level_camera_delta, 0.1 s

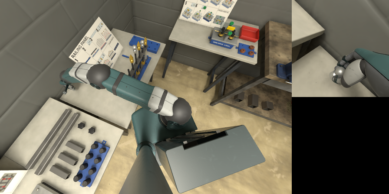R -576 752 369, 0 100 0, -93 0 37, 13, tips 15 31 124, 24 59 125, 6 59 125. Base. Camera 814, 0 93 36, 100 0 0

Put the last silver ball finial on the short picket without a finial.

R549473506499505501487t501510498i499494498m500494498 B500500500
